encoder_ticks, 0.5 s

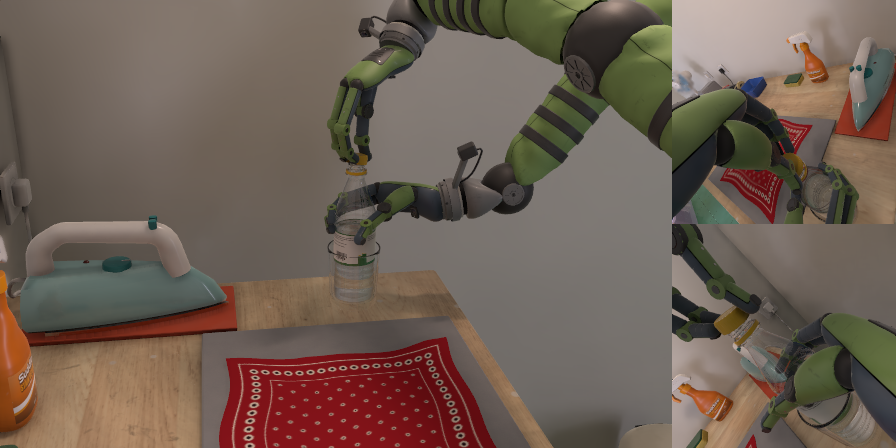R joints -17 55 -1 99 -23 -43 75, 744 135 133, 23 94 -26, 97 -24 0, 50, tips 15 8 148, 23 72 143, 7 73 144. L joints -23 65 11 38 112 -110 -67, 753 99 239, 0 15 -99, -2 -99 -15, 28, tips 15 -21 147, 23 -65 143, 6 -65 144. Torso joints 492. Camera 187 957 543, 53 -76 -38, -81 -58 1
1860,2677,2038,3179,1781,1558,2902,50,15,8,148,23,72,143,7,73,144,1789,2784,2169,2477,3321,800,1290,28,15,-21,147,23,-65,143,6,-65,144,492

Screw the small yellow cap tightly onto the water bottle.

1861,2676,2038,3179,1780,1559,2903,36,16,23,149,21,55,139,6,63,141,1853,2724,2237,2545,3401,866,1326,13,14,-31,148,23,-59,142,6,-59,142,492
